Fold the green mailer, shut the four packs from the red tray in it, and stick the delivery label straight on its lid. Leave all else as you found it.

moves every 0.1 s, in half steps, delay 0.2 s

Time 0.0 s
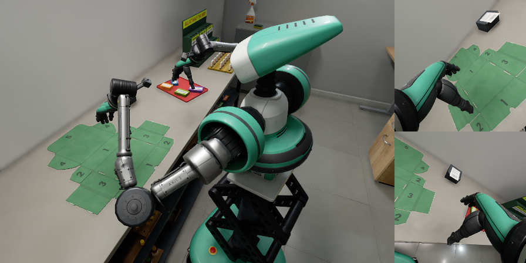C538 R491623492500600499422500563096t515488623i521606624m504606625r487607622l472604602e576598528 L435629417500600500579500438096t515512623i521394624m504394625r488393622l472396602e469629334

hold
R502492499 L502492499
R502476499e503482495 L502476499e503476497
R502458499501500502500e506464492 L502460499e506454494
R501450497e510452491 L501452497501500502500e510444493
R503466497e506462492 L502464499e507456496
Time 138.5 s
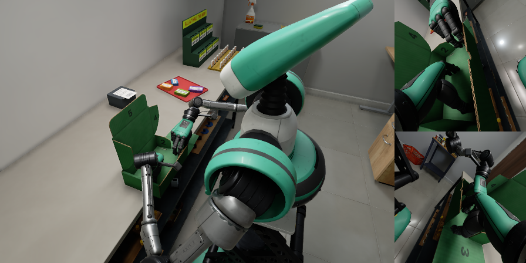C538 R492673430485594470460466415045t515517625i521576626m504577625r490538558l479538554e585650481 L467681403489599502491501400096t516511622i521394624m504394625r487393622l472396602e488649299

R504500576499506501500
R535498583497516503500
R554496586493526504500
R566496587490532507500 Lm501506501
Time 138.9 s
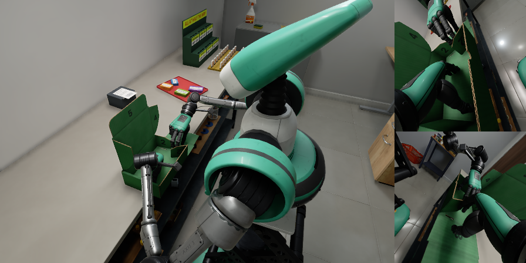C538 R490673444484594469458465416045t515517625i521577626m504577625r490538558l479538554e590646483 L467681403489599503491502400096t516511622i521394624m504394626r487393622l472396602e488649299

R562496579490532507500
R538498552494520503500
R514500520
hold
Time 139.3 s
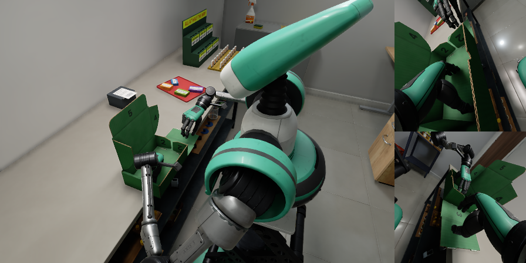C538 R503672461473591468443458430045t515517625i521577626m504577625r490538558l479538554e608642478 L467681403489599502491501400096t516511622i521394624m504394625r487393622l472396602e488649299

hold
R497500500
hold
hold
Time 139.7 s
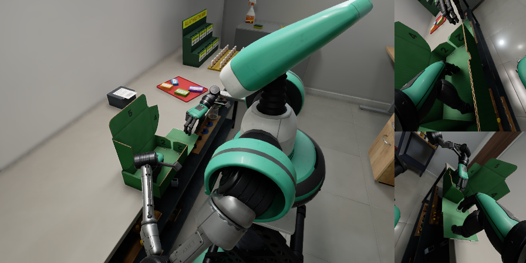C538 R503672462473591468442458430045t515517625i521577626m504577625r490538558l479538554e608642478 L467681403489599502491501400096t516511622i521394624m504394625r487393622l472396602e487649299

hold
hold
hold
Lt503498500
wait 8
Lm502507503
hold
hold
hold
hold
hold
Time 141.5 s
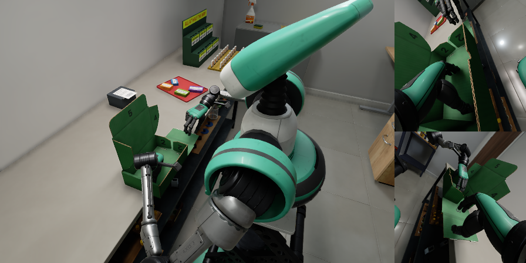C538 R503672462473591468442458430045t515517625i521577626m504577625r490538558l479538554e608642478 L467681403489599503491502400096t516511622i521394624m504394626r487393622l472396602e488649299

Lm501507502
hold
Lm501506501
hold
hold
hold
hold
Lm501507502
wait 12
Lt502498501
hold
hold
R534504515493522510500r499497523l502497518
R567506530487544518500r497523557l499512545
R587514536484556521500r497539558l492539552 Lm501506503
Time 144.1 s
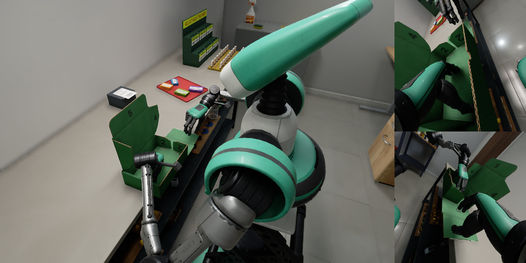C538 R503672462472590468442457431045t515517625i521577626m504577625r490538559l479537555e612643475 L467681404489599502491501400096t516511622i521394624m504394625r487393622l472396602e488649299

R581518528484558524500l491544535
R562536507485558525500r499522510l496527510
R540554484489558527500r500508502l499511500e525512317
R519572471491556531500r500504501l500505500e502504336 Lm502506502
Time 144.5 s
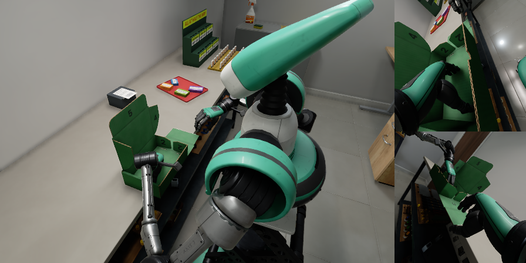C538 R519674469446580474429440463045t515517625i521577626m504577625r487572620l472573610e629648441 L467681403489599502491501400096t516510622i521394624m504394626r487393622l472396602e488649299

R507590466492554532500e482504362
R492610474495552535500e457520397 Lt502498500
R476616484499546534500e437538433
R452578502502532523500e447540487 Lm502506501
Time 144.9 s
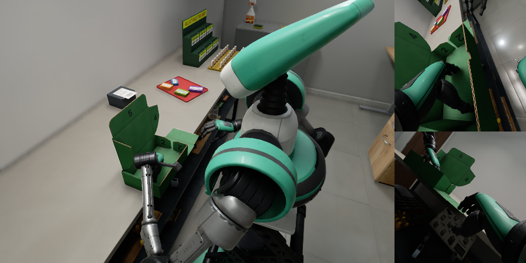C538 R522690464423564496436423496045t515517625i521577626m504577625r487577622l472579609e626650412 L467681403489599502491501400096t516510622i521394624m504394626r487393622l472396602e488649299

R439528514503514509500e474530528
R452474513500498500500e507508543
R474438502500488497500e531486539
R486418491501482499500e543474542
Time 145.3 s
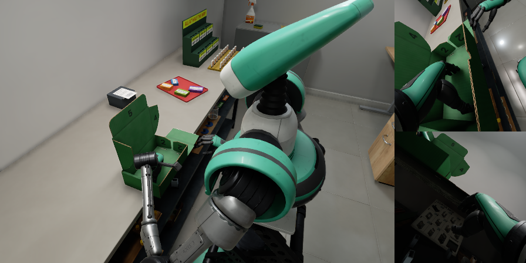C538 R512702465416552511448415507045t515517625i521577626m504577625r487577622l472579609e619656414 L467681403489599502491501400096t516510622i521394624m504393625r487393622l472396602e488649299

R486418480500478500500e543472551
R480422470500472500500e535476560
R474424461500468500500e524482563
R470428457500464500500
